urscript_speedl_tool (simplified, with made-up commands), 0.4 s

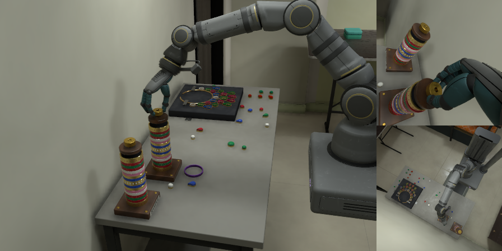R -107 494 1009, 0 100 0, -88 0 -47, 22, tips 12 22 104, 18 56 105, 4 55 105. Base. Camera 709, -2 48 88, 100 4 0

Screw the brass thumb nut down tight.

speedl(in_tool([0.002, 0.001, 0.002, 0.02, 0.01, 1.93]), a=5)
rq_move(233)
set_thumb([0.000, 0.000, 0.000])
set_index([0.000, 0.000, 0.000])
set_middle([0.000, 0.000, 0.000])
set_base([0.000, 0.000, 0.000])
